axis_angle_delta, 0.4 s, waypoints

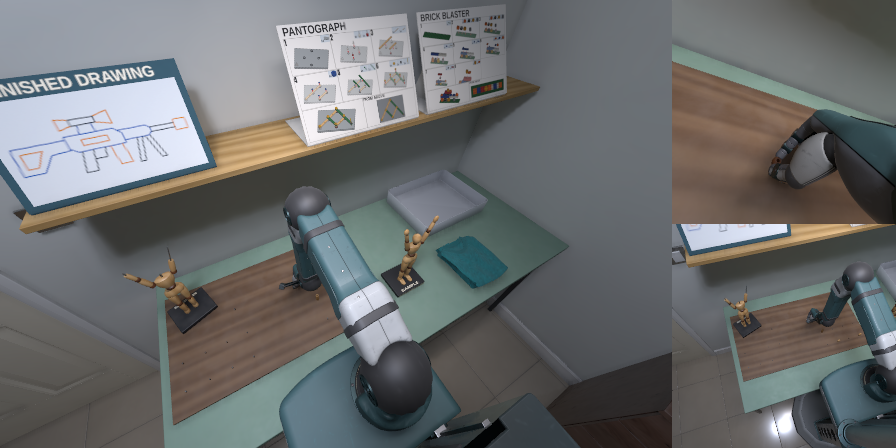R 559 42 24, 8 28 -96, 94 -35 -3, 2, tips 15 34 124, 16 59 125, 6 43 72. Base. Head -28 47. Camera 11 136 947, 61 -32 -73, -46 -89 0

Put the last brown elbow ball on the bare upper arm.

position: 0.3 0.8 2.8; rotation: 0.64 -0.30 0.71 0.7; gripper: 0.0; thumb: 0.1 0.5 -0.1; index: 0.0 -0.3 -0.1; middle: 0.0 0.0 -0.5
base: 0.0 0.0 0.0
